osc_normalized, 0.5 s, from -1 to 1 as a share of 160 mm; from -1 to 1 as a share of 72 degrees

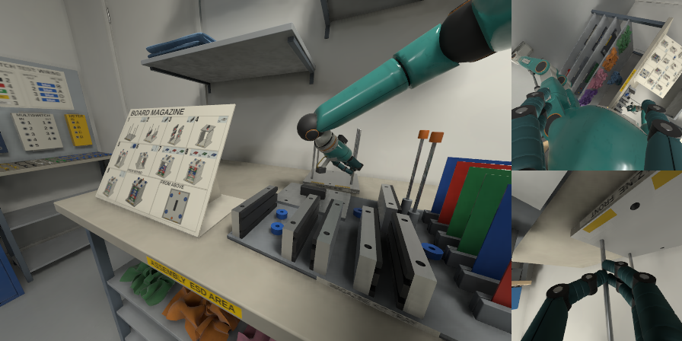R 318 -683 75, -35 -74 -58, 90 -43 2, 0, tips 0 7 137, 12 16 149, -12 19 150. L 97 361 85, 40 -71 -58, 61 -27 74, 126, tips 0 75 145, 12 -74 147, -12 -74 147. Base. Head -46 16. Camera 176 -68 228, 67 -69 -28, -72 -70 0

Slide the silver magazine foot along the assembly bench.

[-0.065, 0.027, -0.004, 0.000, 0.000, 0.000, 1.00, 0.000, 0.018, -0.012, 0.000, -0.023, -0.018, 0.000, -0.022, -0.017, 0.000, 0.000, 0.000, 0.000, 0.000, 0.000, -1.00, 0.000, 0.000, 0.000, 0.000, 0.000, 0.000, 0.000, 0.000, 0.000, 0.000, 0.000, 0.000, 0.000, 0.000]
